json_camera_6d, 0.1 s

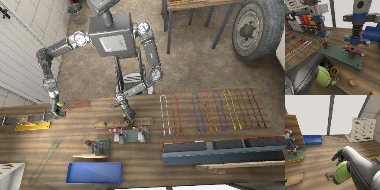R -538 122 1063, 46 56 68, -53 79 -30, 27, tips 15 17 124, 15 76 125, 6 44 74, -10 40 66, -21 39 60. L -115 209 1174, -18 70 69, -79 -52 32, 18, tips 15 -23 125, 15 -69 126, 6 -43 75, -10 -40 67, -21 -40 60. Base. Camera 1167, -11 -40 -91
{"right": {"position": [-0.538, 0.122, 1.063], "rotation": [0.710, 0.224, -0.668, -0.530, 0.794, -0.297], "gripper": 0.027, "thumb": [0.015, 0.017, 0.124], "index": [0.015, 0.076, 0.125], "middle": [0.006, 0.044, 0.074], "ring": [-0.010, 0.040, 0.066], "little": [-0.021, 0.039, 0.060]}, "left": {"position": [-0.115, 0.209, 1.174], "rotation": [-0.585, 0.486, -0.650, -0.790, -0.521, 0.322], "gripper": 0.018, "thumb": [0.015, -0.023, 0.125], "index": [0.015, -0.069, 0.126], "middle": [0.006, -0.043, 0.075], "ring": [-0.010, -0.040, 0.067], "little": [-0.021, -0.040, 0.060]}, "base": [0.000, 0.000, 0.000]}

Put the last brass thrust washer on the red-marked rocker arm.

{"right": {"position": [-0.538, 0.122, 1.063], "rotation": [0.710, 0.224, -0.667, -0.530, 0.794, -0.297], "gripper": 0.028, "thumb": [0.015, 0.017, 0.124], "index": [0.015, 0.076, 0.125], "middle": [0.006, 0.044, 0.075], "ring": [-0.010, 0.041, 0.067], "little": [-0.021, 0.039, 0.060]}, "left": {"position": [-0.115, 0.208, 1.173], "rotation": [-0.585, 0.486, -0.650, -0.791, -0.521, 0.322], "gripper": 0.002, "thumb": [0.015, -0.031, 0.123], "index": [0.016, -0.061, 0.124], "middle": [0.006, -0.043, 0.072], "ring": [-0.010, -0.040, 0.064], "little": [-0.021, -0.040, 0.058]}, "base": [0.000, 0.000, 0.000]}
